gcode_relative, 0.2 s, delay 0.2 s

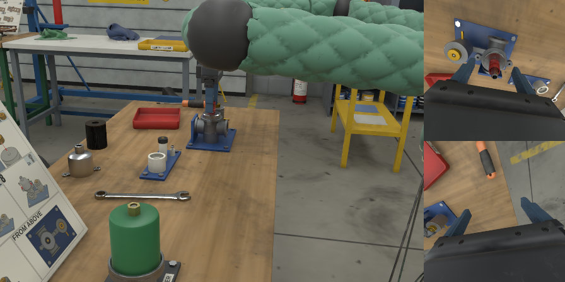R 821 -379 162, 0 0 -100, 0 -100 0, 110. L 744 -38 122, 0 1 -100, -14 99 1, 81. Camera 399 1098 467, 27 -89 -36, -95 -30 2

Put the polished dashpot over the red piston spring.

T2 G91 G1 X0.4 Y1.3 Z22.7 A-0.1 B0.2 C0.3 S80.5
